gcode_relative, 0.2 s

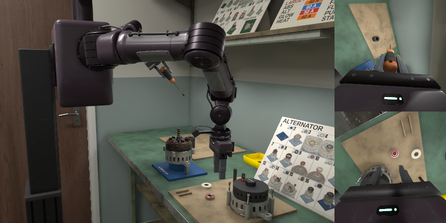R 455 -272 116, 0 0 -100, 29 96 0, 50. L 513 312 436, 65 -1 -76, 71 -35 61, 31. Base. Camera -93 -1052 494, 40 90 -17, 91 -41 0

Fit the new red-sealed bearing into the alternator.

T1 G91 G1 X-10.8 Y16.2 Z-18.2 A-0.1 B0.1 C0.0 S49.9
T2 G91 G1 X-0.3 Y0.2 Z0.1 A0.0 B0.0 C0.0 S23.2
